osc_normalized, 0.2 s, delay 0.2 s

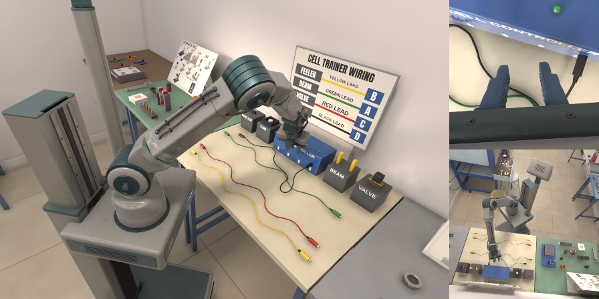R 524 416 946, 16 38 -91, 93 -36 2, 34. Base. Camera 383 -471 1555, -13 80 -59, 98 18 4

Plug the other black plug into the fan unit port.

[-0.165, 0.126, 0.011, -0.011, 0.004, 0.243, 0.38, 0.000, 0.000, 0.000]
